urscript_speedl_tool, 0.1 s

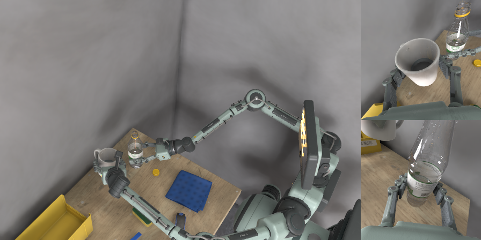R -110 1329 960, -94 34 0, 0 0 100, 60. L -201 1226 845, -30 55 78, 95 15 26, 77. Camera 1402, 5 75 66, 100 -7 0

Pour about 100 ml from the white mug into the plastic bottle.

speedl(in_tool([0.027, 0.177, 0.028, -0.36, 0.00, 0.14]), a=5) # right
rq_move(130) # right
speedl(in_tool([-0.166, -0.016, 0.016, 0.33, 0.22, -0.56]), a=5) # left
rq_move(106) # left
